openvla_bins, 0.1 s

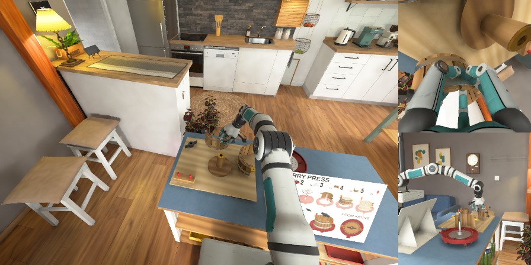R 154 59 1033, -43 68 59, -89 -43 -16, 12, tips 0 -15 143, 5 -5 138, 9 4 141, -13 10 144, -17 0 143. Base. Camera 877, 0 -73 -69

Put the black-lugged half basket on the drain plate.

134 122 129 128 134 134 0 128 128 128 128 128 128 128 128 128 128 128 128 128 128 128 128 128 128
